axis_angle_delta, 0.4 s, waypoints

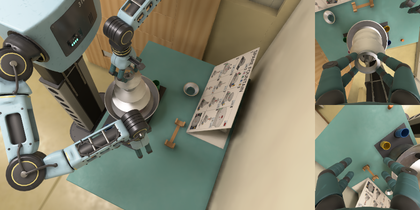R 415 -200 241, 0 1 -100, -79 61 0, 68, tips 19 -42 131, 19 42 131, -19 42 131, -19 -42 131. L 274 -4 367, 0 0 -100, -25 -97 0, 41, tips 19 28 130, 19 -29 131, -19 -28 131, -19 27 130. Base. Camera 570 -400 1143, -16 38 -91, 91 42 1

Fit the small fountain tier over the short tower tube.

right position: -0.1 0.0 0.0; gripper: 6.8; thumb: 0.0 0.0 0.0; index: 0.0 0.0 0.0; middle: 0.0 0.0 0.0; ring: 0.0 0.0 0.0
left position: 0.0 0.0 -0.7; rotation: -0.93 -0.33 0.13 0.2; gripper: 2.7; thumb: 0.0 -1.2 -0.3; index: 0.0 2.0 -0.6; middle: 0.0 1.9 -0.5; ring: 0.0 -1.8 -0.5
base: 0.0 0.0 0.0
